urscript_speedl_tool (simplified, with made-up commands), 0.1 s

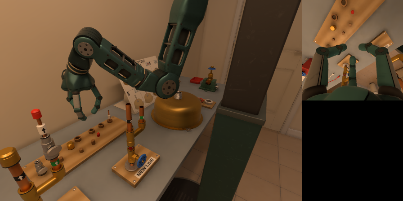R -229 275 456, 1 100 0, 92 -1 -38, 36, tips 0 -26 152, 23 13 152, -23 13 152. Base. Camera 467, 0 44 90, 100 -1 0

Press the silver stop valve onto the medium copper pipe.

speedl(in_tool([-0.027, -0.207, 0.089, -0.04, 0.00, 0.23]), a=5)
rq_move(193)
set_thumb([0.000, 0.000, 0.000])
set_index([0.000, 0.000, 0.000])
set_middle([0.000, 0.000, 0.000])
set_base([0.000, 0.000, 0.00])
